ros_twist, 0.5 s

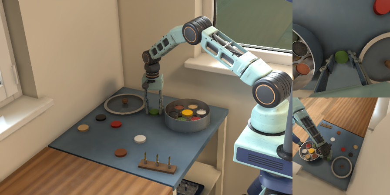R 629 -183 25, 0 0 -100, 93 37 0, 50. Base. Camera -254 1245 990, 48 -74 -47, -85 -52 -5

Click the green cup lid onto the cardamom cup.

twist: {linear: {x: -0.070, y: 0.023, z: 0.172}, angular: {x: -0.01, y: 0.00, z: -0.18}}
gripper: {position: 0.041}
cmd_vel: {linear: {x: 0.000, y: 0.000}, angular: {z: 0.000}}
